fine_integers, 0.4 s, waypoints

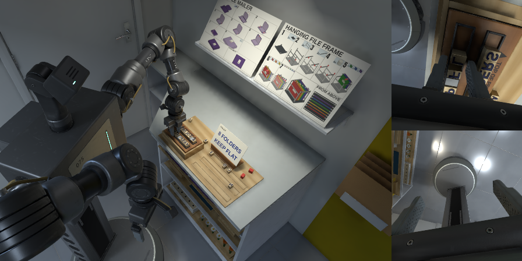R 371 -110 434, 0 0 -100, 0 -100 0, 110. L 188 526 93, 0 0 -100, 54 84 0, 31. Camera 598 -426 1223, -20 65 -73, 94 33 3
37065,-10979,43380,31412,3,-14,11000,18761,52619,9293,-8752,-30146,9,3106

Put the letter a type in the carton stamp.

37076,-10997,43376,31418,10,-13,11000,23388,54265,12925,-9207,-30026,2,3106
